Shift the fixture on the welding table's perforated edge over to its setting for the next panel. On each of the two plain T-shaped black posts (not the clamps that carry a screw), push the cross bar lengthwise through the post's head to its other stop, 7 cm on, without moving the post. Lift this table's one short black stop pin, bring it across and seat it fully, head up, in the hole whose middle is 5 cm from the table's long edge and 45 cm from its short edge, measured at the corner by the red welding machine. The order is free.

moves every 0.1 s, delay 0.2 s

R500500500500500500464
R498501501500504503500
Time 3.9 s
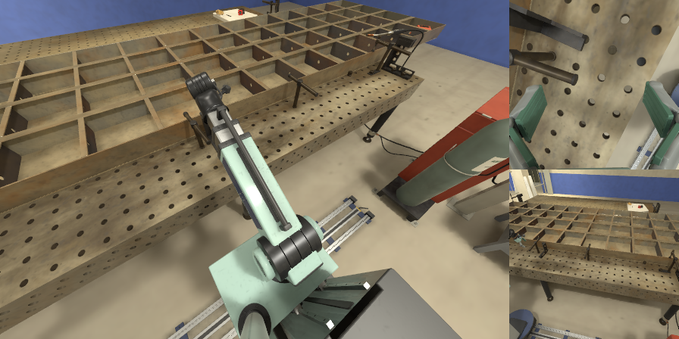C555 R455620395502590543581523447096e466579351

R496503502500510508500
R493505503500515512500
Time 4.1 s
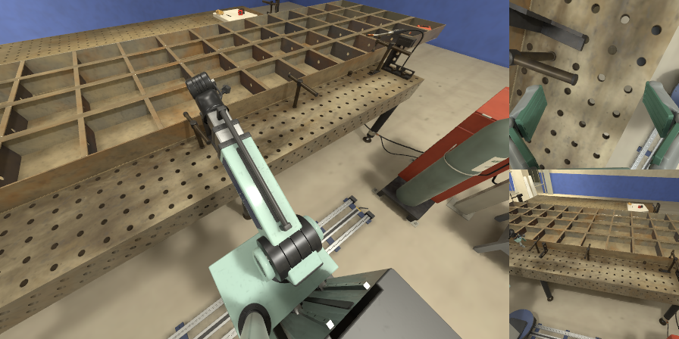C555 R455620395502590543581523447096e466579351

R492507503500518515500
R491507503499519516500
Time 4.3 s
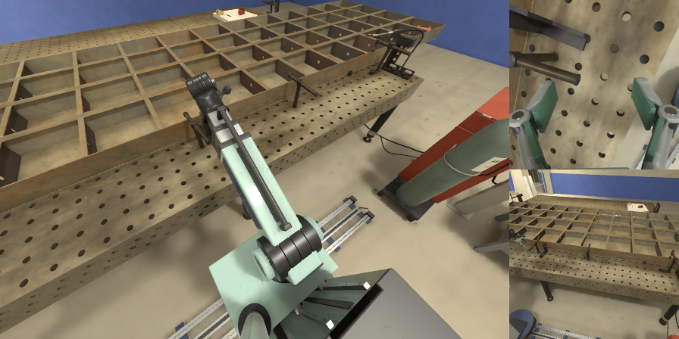C555 R454621395501590543577527442065e466579351

R490508503499520517500
R490507504499520517500
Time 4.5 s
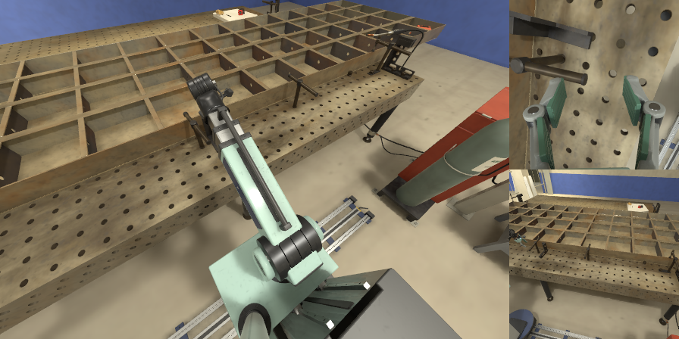C555 R453622396498590543569532435060e466580352

R490508504498520517500
R491507504498520517500
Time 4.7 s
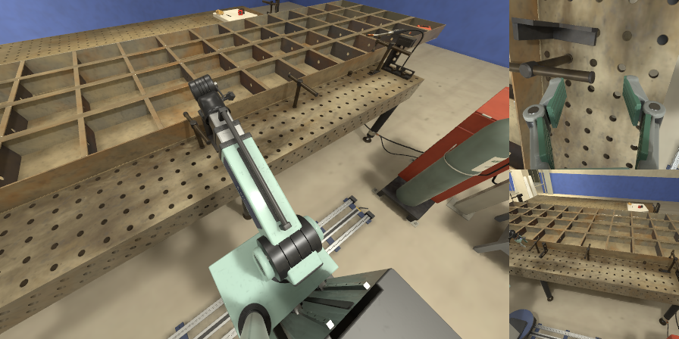C555 R452623396494590543559538428060e467581352

R491507504497520517500
R491507503497520517500
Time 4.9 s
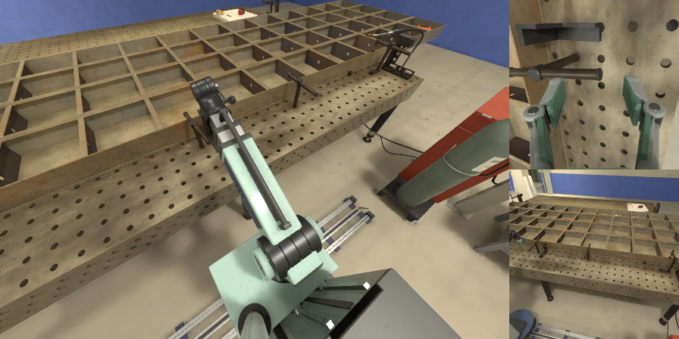C555 R450624397491590543547542422060e467582352

R491507503496520516500
R491507503496520516500
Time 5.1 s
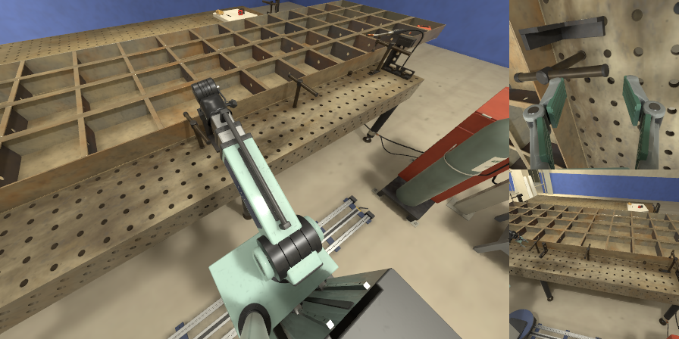C555 R449625397487589543535544417060e468583353

R491507504495520516500
R491507504495520516500
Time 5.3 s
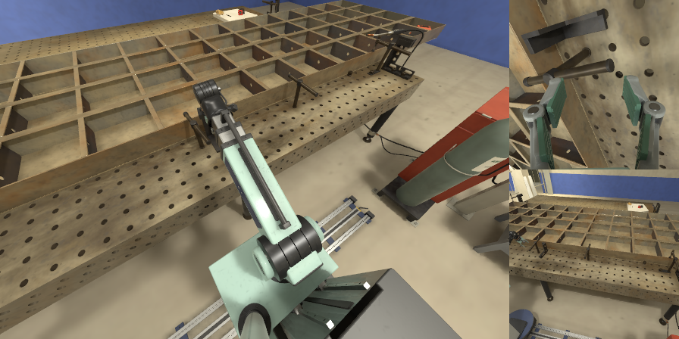C555 R447626398484589542522545413060e468584353

R491507504495520516500
R490508504495520515500
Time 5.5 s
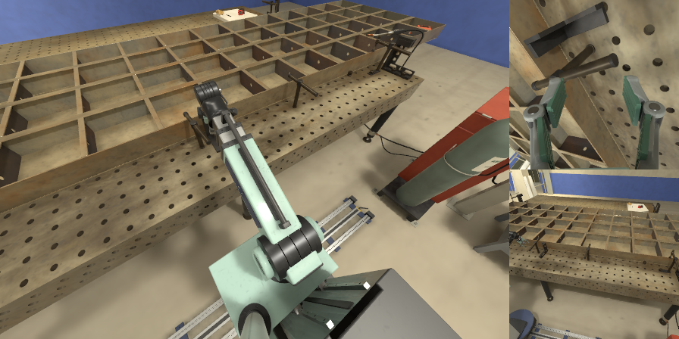C555 R446628398481589542508544411060e468586354

R490508504494521514500
R491509504494521513500
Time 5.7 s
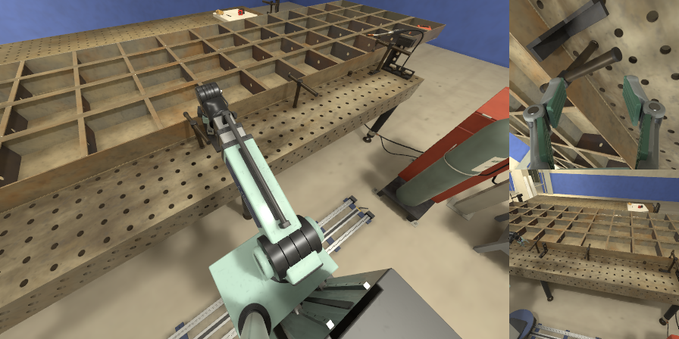C555 R445629399478588542495542409060e469587355

R491508504493522512500
R491508504494522512500
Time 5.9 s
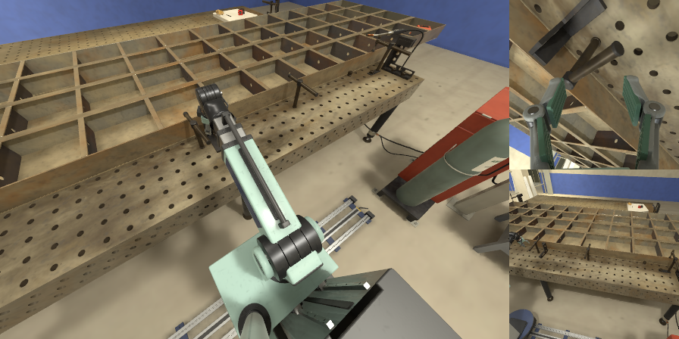C555 R443630400476588542482538409060e468588355

R491508504493523512500
R491509504493523511500
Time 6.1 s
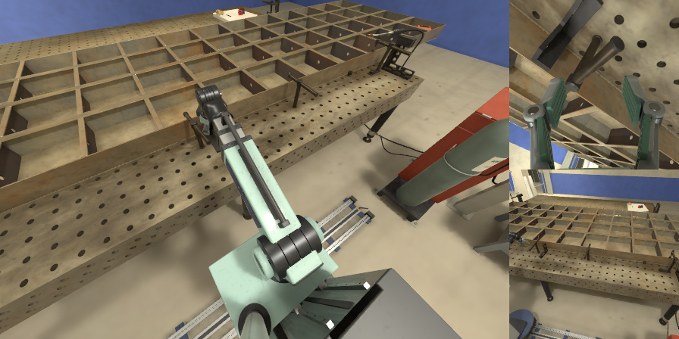C555 R442631400476588541469534411060e468589356

R492509504493523511500
R492509504493522511500
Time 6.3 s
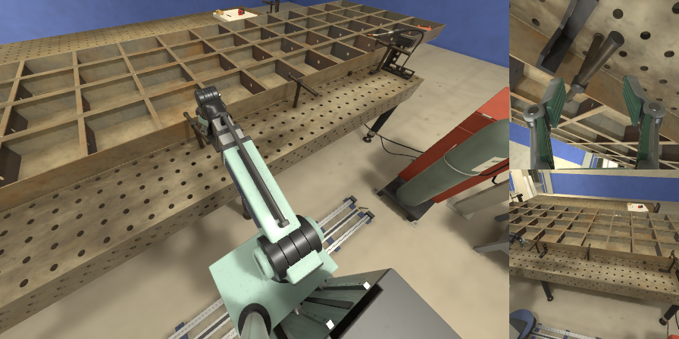C555 R440632401475587542457528414060e467590356

R492509504494522511500
R491510505494522511500
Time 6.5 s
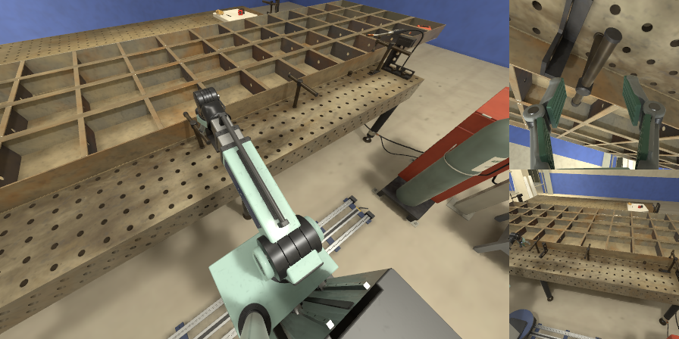C555 R439634402475588541445522420060e466591357

R489513507494522511500
R484522511494518509500
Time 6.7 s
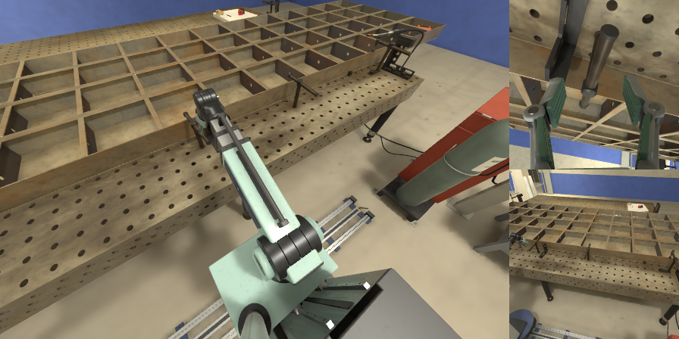C555 R438635402475588541435516426060e465592358

R479533516496512506500
R478539519
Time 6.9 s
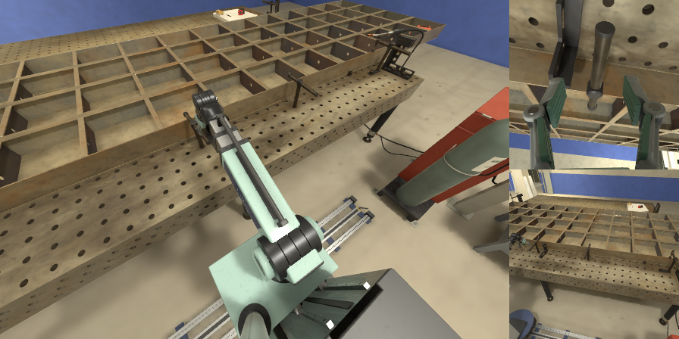C555 R436637403475587541426510434060e463594359

R481538518
R488529513
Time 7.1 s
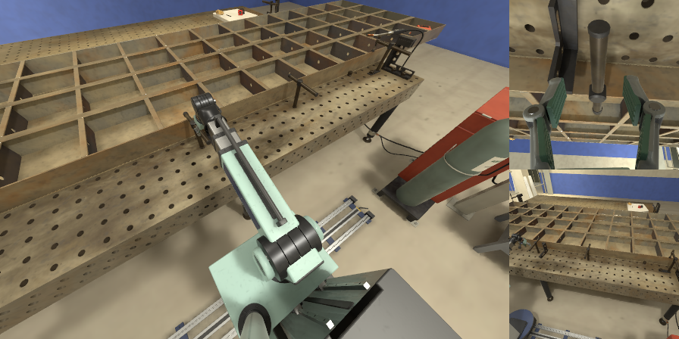C555 R433642406475588541421506439060e461597361

R494518508
hold
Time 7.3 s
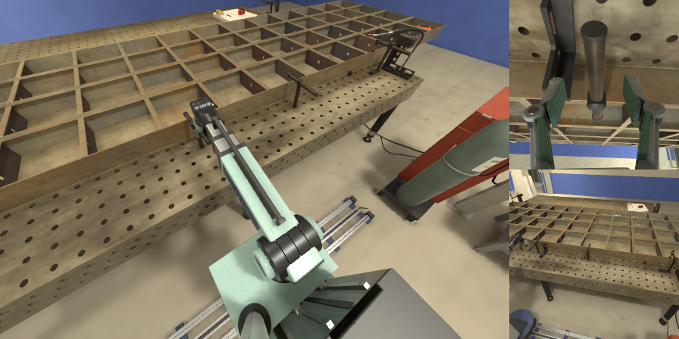C555 R430648409475588541421505439060e458602364

hold
hold
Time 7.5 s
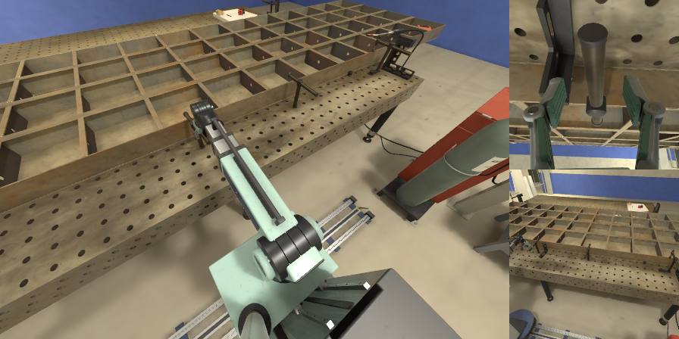C555 R429651410475588541421505440060e457605365

R500500500
hold
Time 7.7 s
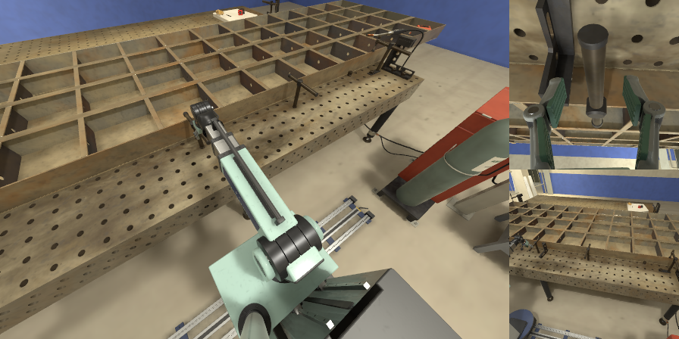C555 R429652410474588541421505439060e457605366

R498505502
R495514506
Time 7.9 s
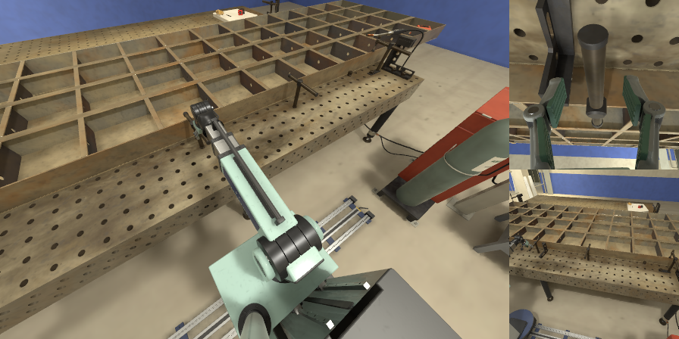C555 R429652410474588541421505439060e457605366

R493522511
R491527514
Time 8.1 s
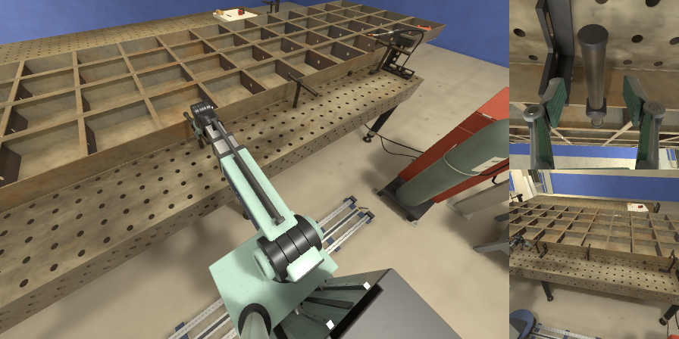C555 R429652410474588541421505439060e456606366

R492527513
R493524511
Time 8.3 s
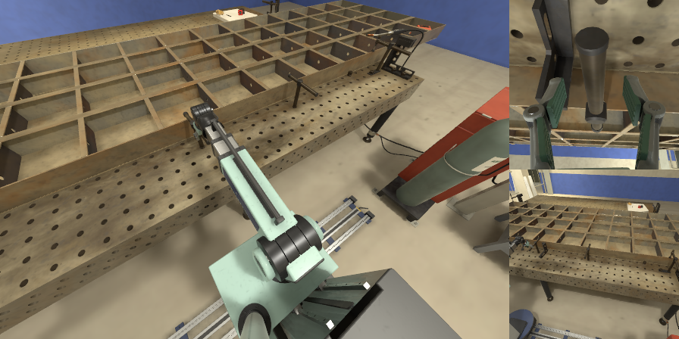C555 R428656412474588541421505439060e456608367

R495517508
hold
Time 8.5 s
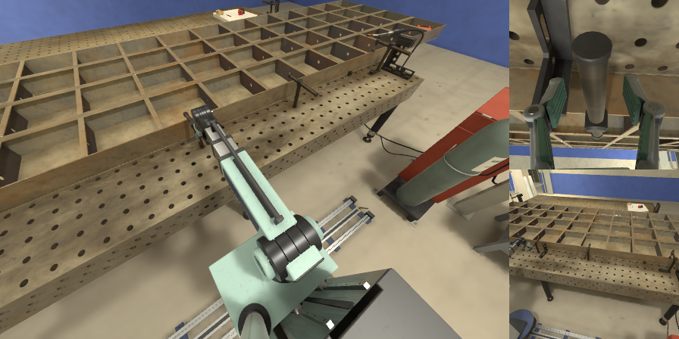C555 R426660414474588541421505439060e454611369

R498504502
hold
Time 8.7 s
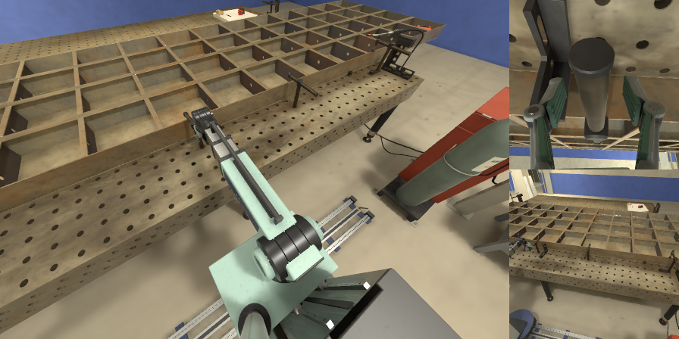C555 R425663415475588541421505439060e453614371

hold
hold
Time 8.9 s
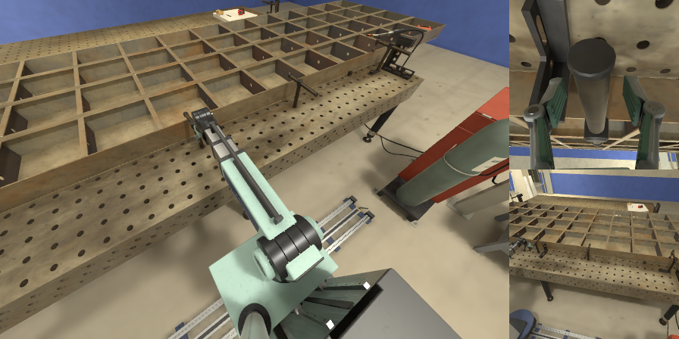C555 R425663416474588541421505439060e453615371

R500500500500500500460
R500500500500500500460
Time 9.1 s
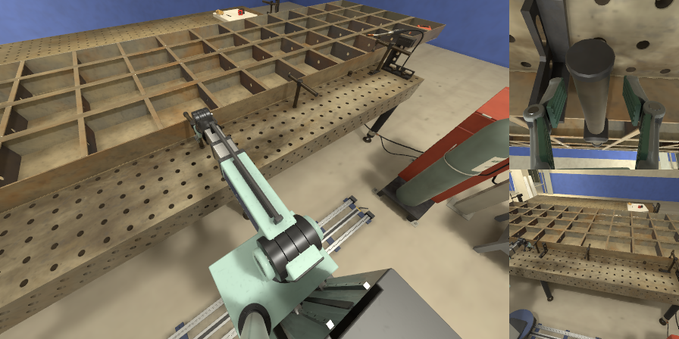C555 R425663416474588541421505439060e453615371

R500500500500500500460
R500500500500500500460
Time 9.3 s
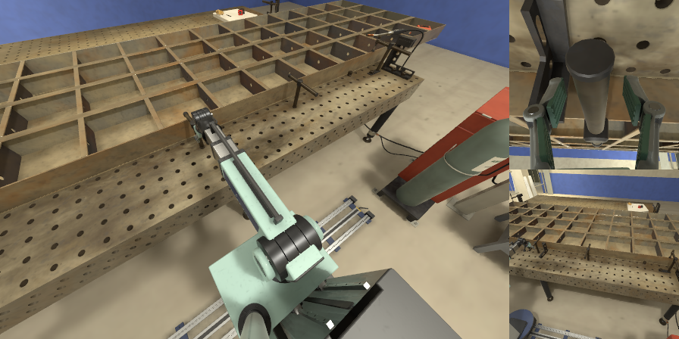C555 R425663416474588541421505439060e453615371

R500500500500500500460
R500500500500500500476
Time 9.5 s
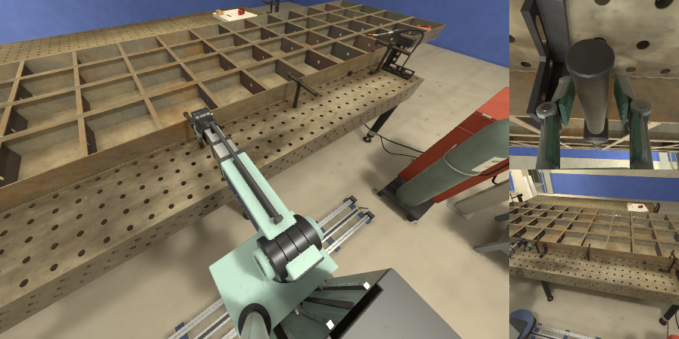C555 R425663416474588541421505439030e453615371

R501501499
R504502496
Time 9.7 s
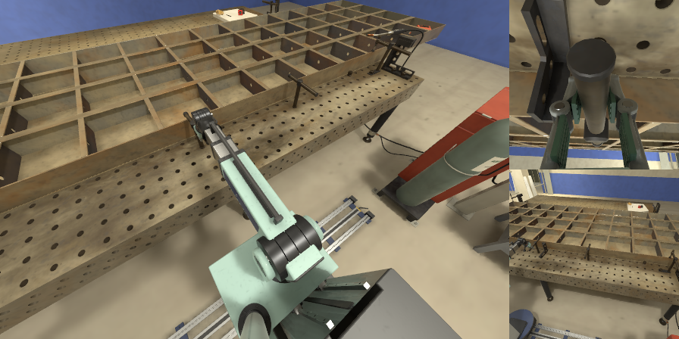C555 R425663416475588541421505440024e453615371

R508504490
R514505483
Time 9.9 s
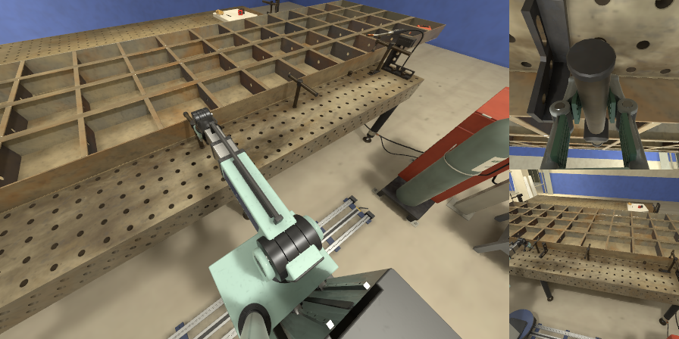C555 R425663416475587541421505440024e453615371

R519506476499500500500
R522504471
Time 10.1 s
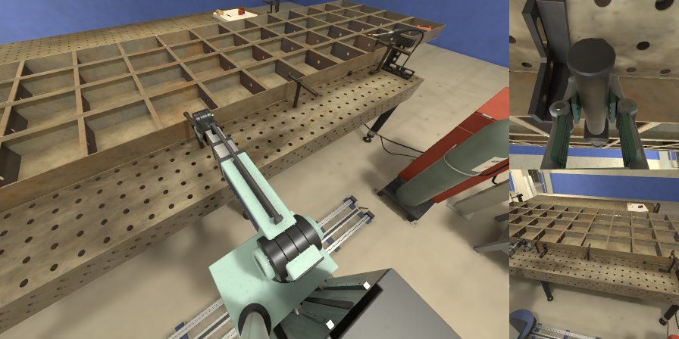C555 R426664414474587542420505440024e454615370

R524504468
R523504469
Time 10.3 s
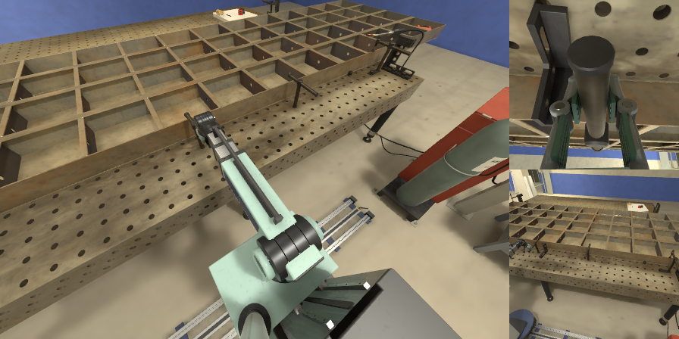C555 R429665411474587542420505440024e456616367

R522503471
R518503476
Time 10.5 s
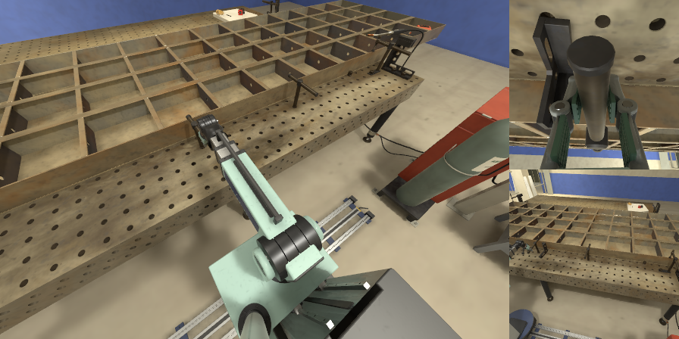C555 R433666406474587542420505440023e459617362

R514502481
hold
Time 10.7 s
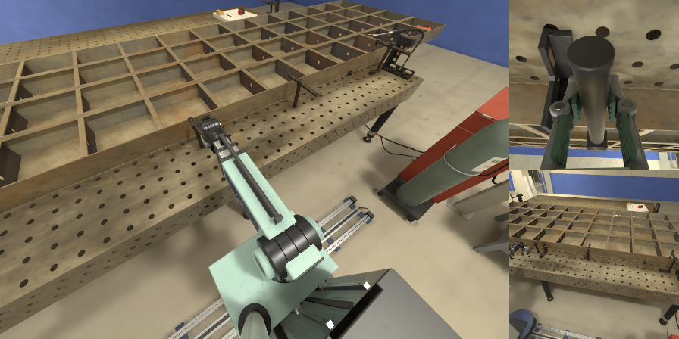C555 R436666402474587542420505440023e463618358

R505500493
hold
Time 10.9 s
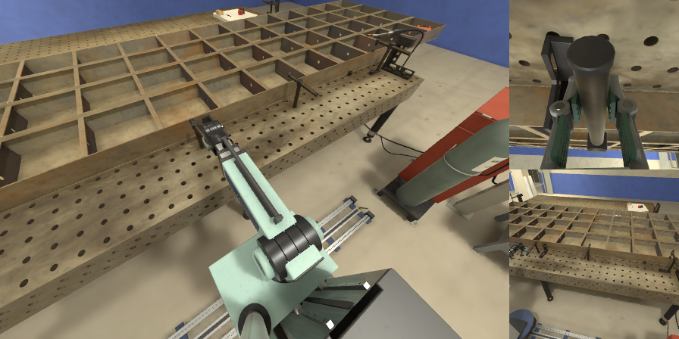C555 R438666400474587542420505440023e465618355

hold
R503499495499500500537
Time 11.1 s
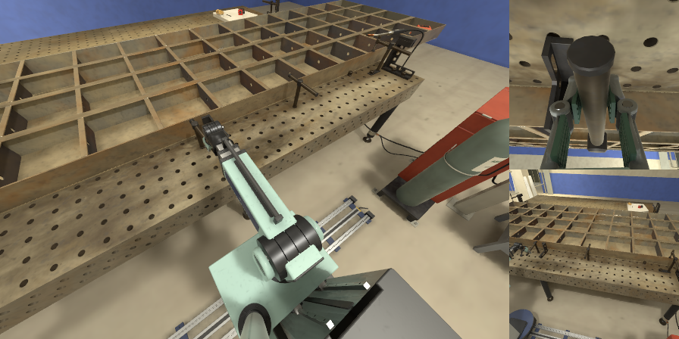C555 R438667399474587542420505440023e466618354

hold
hold
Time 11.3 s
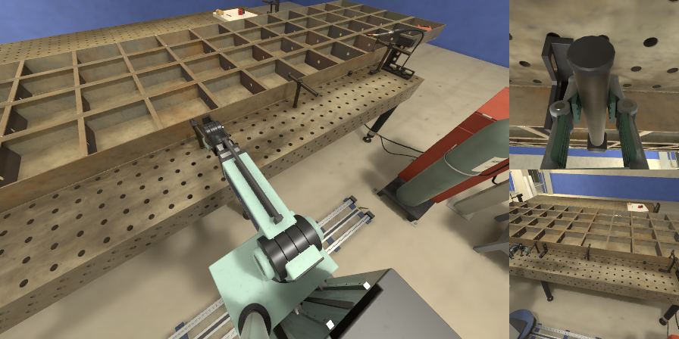C555 R438667399474587542420505440023e466618354

hold
hold
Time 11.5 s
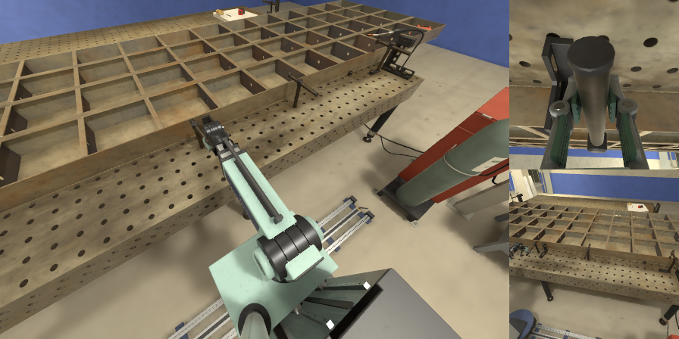C555 R438667399474587541420505440029e466618354

hold
R499497501
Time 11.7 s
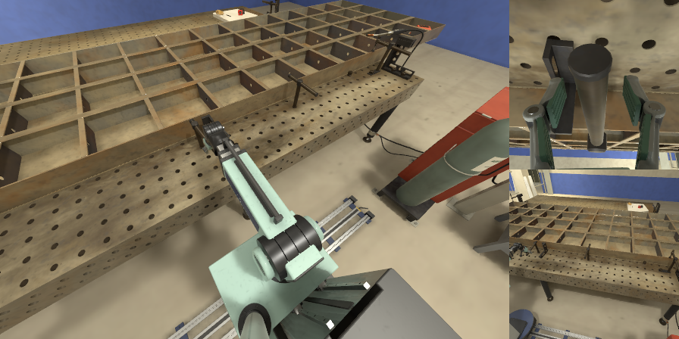C555 R439666398474587541420505440061e466618353

R496484506
R492468512
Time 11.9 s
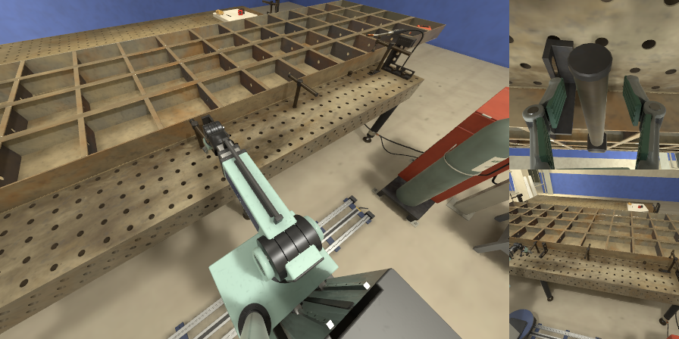C555 R439666398474587541420505440061e466618354

R487452521
R483444527
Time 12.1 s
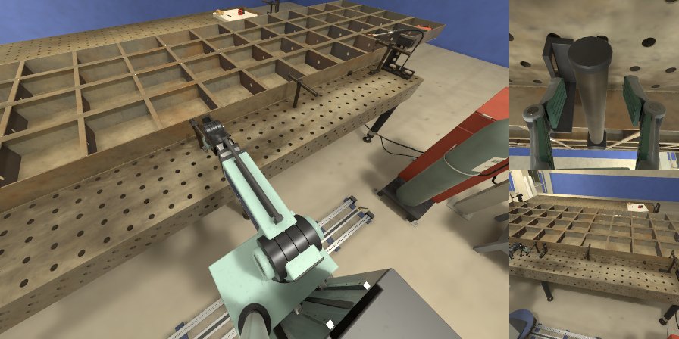C555 R438664399474587541420505440061e466617354

R480445530
R481452529
